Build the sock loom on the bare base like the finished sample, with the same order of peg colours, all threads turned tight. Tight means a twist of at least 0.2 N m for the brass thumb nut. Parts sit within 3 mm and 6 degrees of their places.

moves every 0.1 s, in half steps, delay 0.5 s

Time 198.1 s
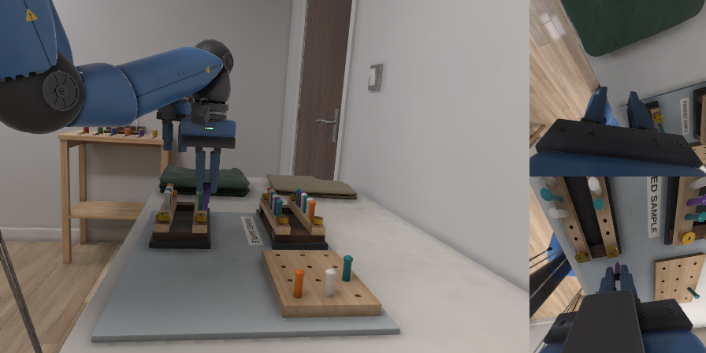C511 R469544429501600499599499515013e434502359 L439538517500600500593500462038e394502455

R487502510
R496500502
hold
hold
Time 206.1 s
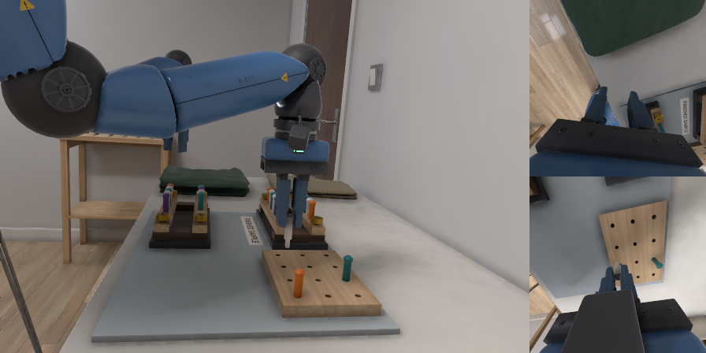C511 R509547396501600499599500515013e446502349 L439538517500600500593500462038e394502455

R425498592
R432498585
R445500567
R461500544
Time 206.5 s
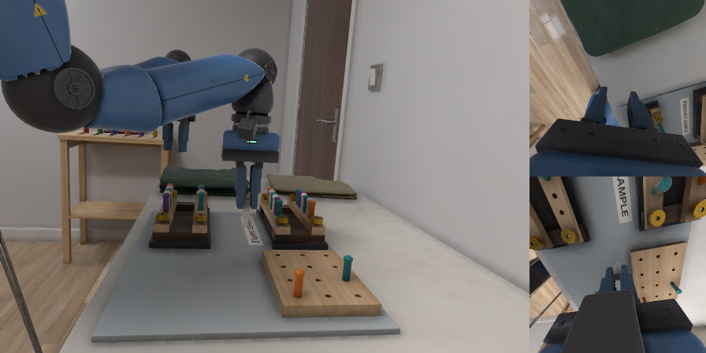C511 R492547418500600499599500515013e442501357 L439538517500600500593500462038e394502455

R477498526
R490498513
hold
R500500500
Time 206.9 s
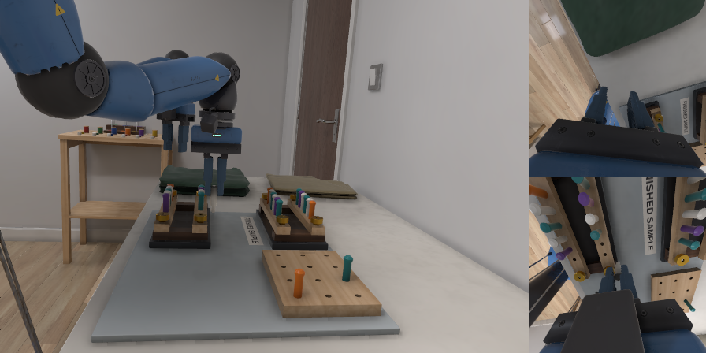C511 R474547440500600499599500515013e438497370 L439538517500600500593500462038e394502455

hold
hold
hold
hold
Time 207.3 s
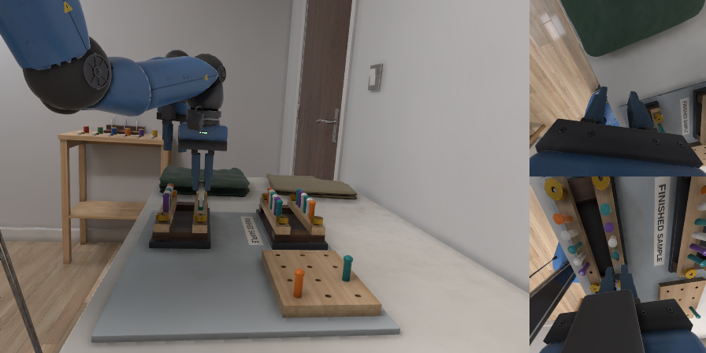C511 R469547445500600500599500515013e438496372 L439538517500600500593500462038e394502455

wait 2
R500506500
R499514502
R499518502
R500518500
R500518500
R500518500
